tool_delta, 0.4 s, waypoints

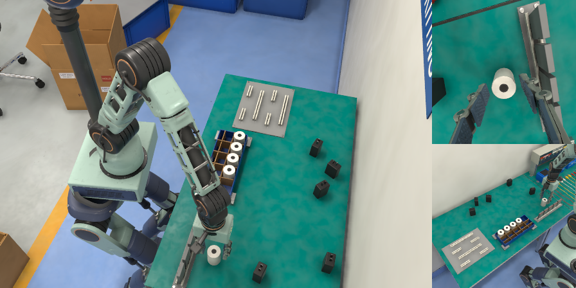R -11 1135 502, 0 100 -1, -96 0 26, 56. Base. Camera 2000, 0 79 62, 100 0 0

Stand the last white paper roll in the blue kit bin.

R500500500500500500453 B500500500
